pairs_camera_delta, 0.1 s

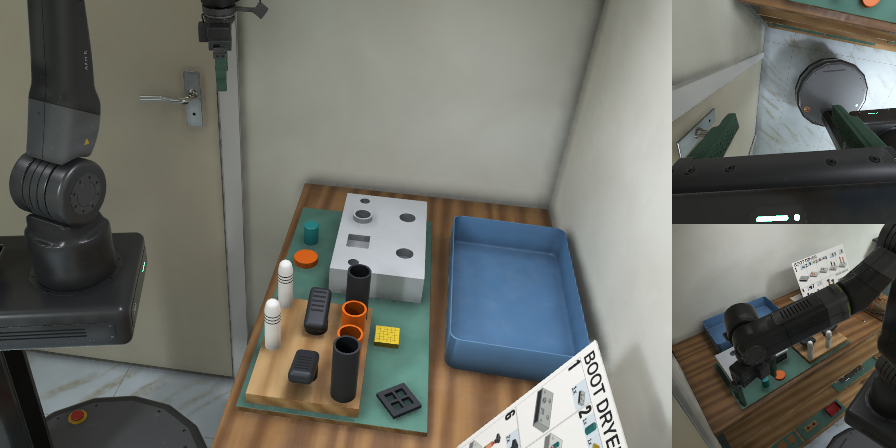R -249 -326 1428, -5 83 55, 12 55 -83, 110. Base. Camera 1673, 5 -83 -55

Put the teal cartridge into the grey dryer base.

position x=+0 y=+4 z=+2 rotation rx=+0.1 ry=+0.0 rz=+0.0
